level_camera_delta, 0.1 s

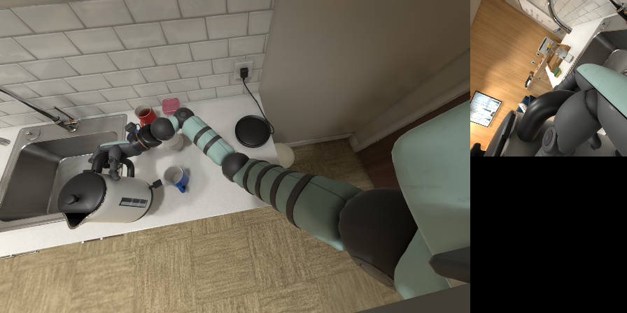R -418 449 123, -35 -3 -94, -93 16 34, 59, tips 15 -38 107, 21 35 73, 5 38 70, -11 32 65, -23 21 68. Base. Camera 703, 0 93 37, 100 0 0

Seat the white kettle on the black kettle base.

R499488500498500499501t500500500i500501496m500500492r500501498l500500499 B500500500
